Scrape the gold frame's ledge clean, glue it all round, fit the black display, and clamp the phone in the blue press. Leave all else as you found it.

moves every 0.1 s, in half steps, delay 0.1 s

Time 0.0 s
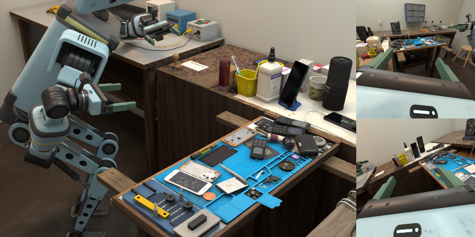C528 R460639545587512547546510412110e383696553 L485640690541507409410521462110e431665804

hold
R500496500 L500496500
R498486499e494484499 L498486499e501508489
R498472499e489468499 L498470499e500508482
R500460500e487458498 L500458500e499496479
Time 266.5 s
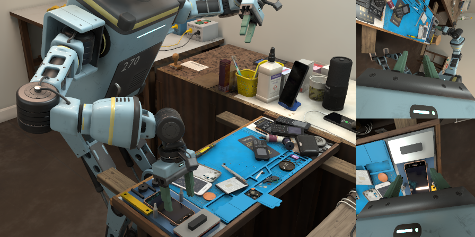C528 R502678466514598488433500426072e418612471 L557615611472569434453430446041e552610714

R512496486501464494500
R511500487501464494496
R510500489501462494500
R511500487500456491495
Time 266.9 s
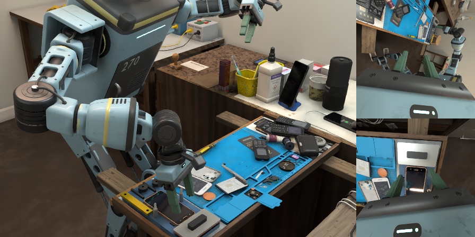C528 R504677463521598493456503410065e417612471 L557615611472569434453430446041e552610714

R512502486501448489500e496494500
R512502484501440489494
R513500482499436488500
R512504484499436488494
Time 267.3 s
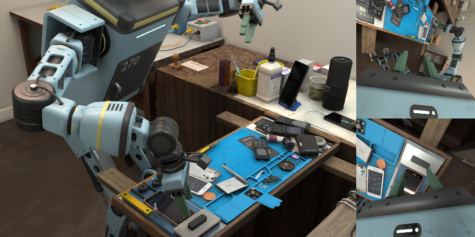C528 R507677460528596503495505400054e416611471 L557615611472569434453430446041e552609714

R513502482500436487500
R511502483502436487495
R511502483501436489500
R510500485498444490496
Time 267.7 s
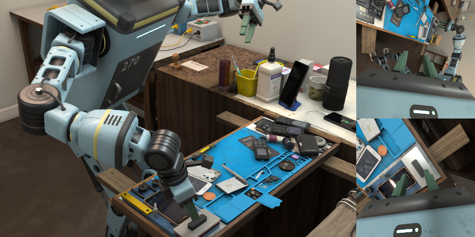C528 R509678456531593518541504409043e419614471 L557615611472569434453430446041e552610714

R508500488500454491500
R504502491501464494500
R503502495500476496500
R502500496499486497500
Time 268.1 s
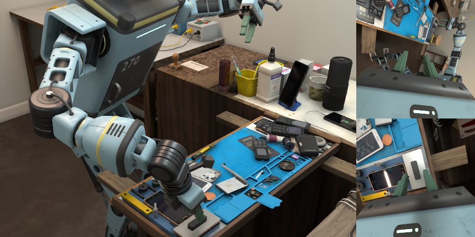C528 R511678453529591528567501426039e425616471 L557615611472569434453430446041e552610714

hold
hold
hold
R503510504
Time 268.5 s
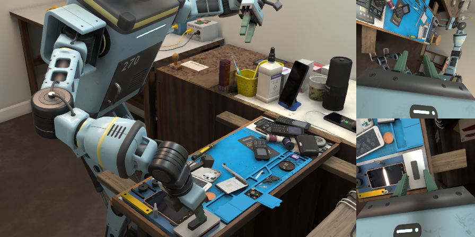C528 R511678453529591529570500429039e427616471 L557615611472569434453430446041e552610714

R504520506
R506530510
R509532509500498500500
R507528508
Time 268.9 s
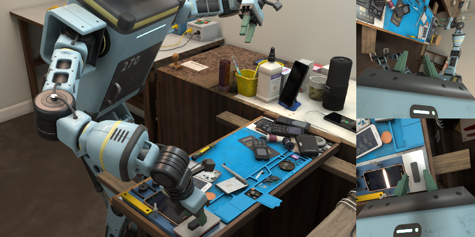C528 R512683455529591529570500429039e427618472 L557615611472569434453430446041e552610714

R506520505
R503510504
hold
hold
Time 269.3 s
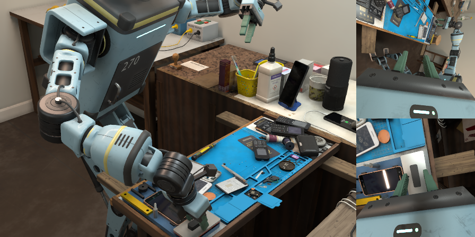C528 R513686456529591529571500430039e429620472 L557615611472569434453430446041e552610714

R500500500500500500496
hold
hold
R500500500500500500496
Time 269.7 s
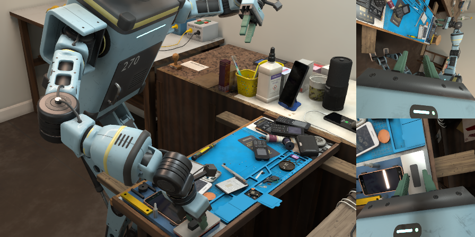C528 R513686456529591529571500429035e429620472 L557615611472569434453430446041e552610714

hold
R500500500500500500496
hold
R500500500500500500496
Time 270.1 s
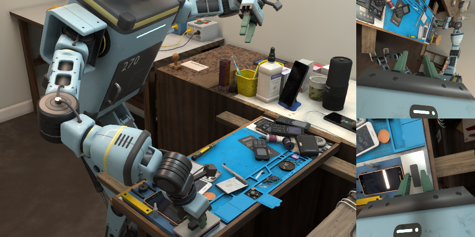C528 R513686456529591529571500429027e429620472 L557615611472569434453430446041e552610714

hold
R500500500500500500496
hold
R500500500500500500496
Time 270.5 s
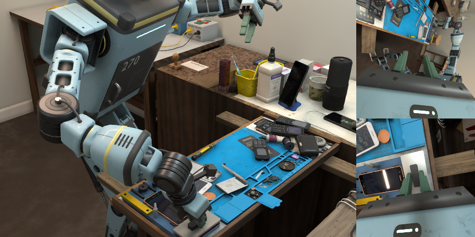C528 R513686456529591529571500430019e429620472 L557615611472569434453430446041e552610714

hold
hold
R500500500500500500496
hold
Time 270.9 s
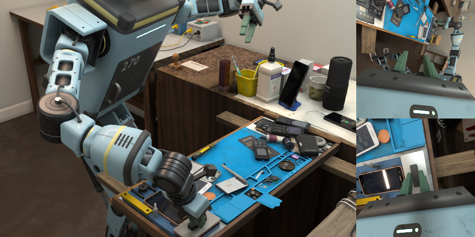C528 R513686456529591529571500429017e429620472 L557615611472569434453430446041e552610714

hold
R500484500500504500500
R500466500500508500500
R499448502500516500500e477470493
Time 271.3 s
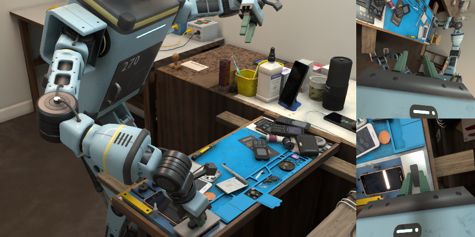C528 R513684456529591528569500428017e429619472 L557615611472569434453430446041e552610714

R496444505500522500500
R491458509500528500500
R489478513500534500500
R488492516500536500500
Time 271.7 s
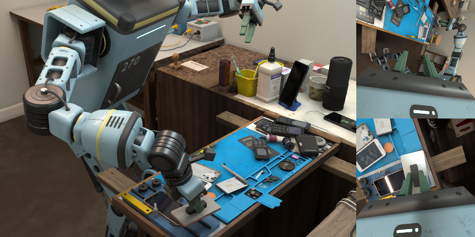C528 R512675457534591522556500417017e422614471 L557615611472569434453430446041e552610714

R486498515500538500500
R482500518502544501500
R478500523502550501500
R474500525500558500500
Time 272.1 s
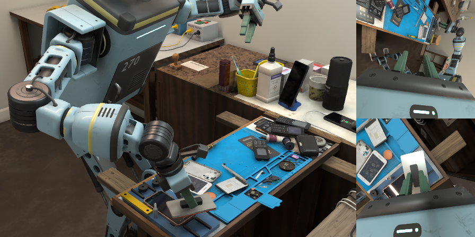C528 R508674461539591511527500404017e414612471 L557615611472569434453430446041e552610714

R472500526500566500500
R471498528502568501500
R471498528502568501500
R469500527500568500500
